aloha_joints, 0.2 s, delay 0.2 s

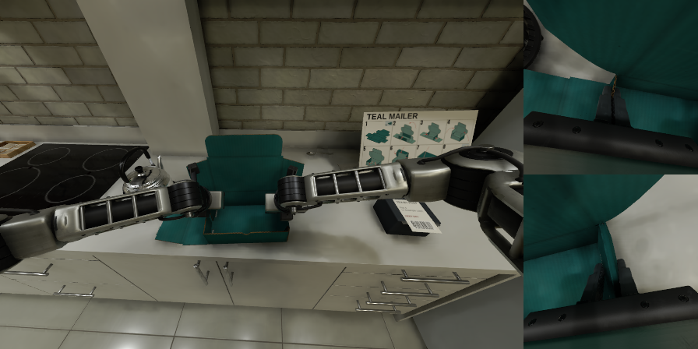R joints 80 25 -107 103 -133 70 91, 474 -64 863, 45 1 -89, 1 -100 0, 22. L joints 57 44 -81 112 -152 73 74, 495 162 876, 60 0 -80, 1 -100 0, 2. Torso joints 443. Base. Head 0 41. Camera 123 0 1324, 75 0 -66, 0 -100 0
[0.996, 0.777, -1.413, 1.954, -2.653, 1.270, 1.293, 0.02, 1.397, 0.442, -1.865, 1.805, -2.318, 1.217, 1.581, 0.20, 0.443, 0.000, 0.000, 0.000, 0.000, 0.721]

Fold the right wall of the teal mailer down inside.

[0.995, 0.776, -1.413, 1.951, -2.657, 1.270, 1.297, 0.00, 1.393, 0.442, -1.870, 1.796, -2.313, 1.217, 1.575, 0.20, 0.443, 0.000, 0.000, 0.000, 0.001, 0.721]
